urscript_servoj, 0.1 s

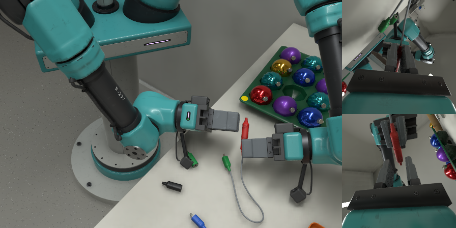R joints -12 65 103 133 74 -54, 606 157 93, 54 83 16, -45 44 -78, 28. L joints 8 63 62 43 96 -3, 662 170 66, -41 -88 -25, 45 -44 78, 12. Camera 1019 -126 656, -63 22 -75, 31 95 1
servoj([-0.2019, 1.1430, 1.8005, 2.3178, 1.2987, -0.9502]) # right
rq_move(179) # right
servoj([0.1346, 1.1038, 1.0877, 0.7437, 1.6723, -0.0516]) # left
rq_move(223) # left

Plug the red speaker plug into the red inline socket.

servoj([-0.1613, 1.1056, 1.8852, 2.2855, 1.3352, -0.9809]) # right
servoj([0.1213, 1.0850, 1.1114, 0.6933, 1.6182, -0.0701]) # left
rq_move(240) # left
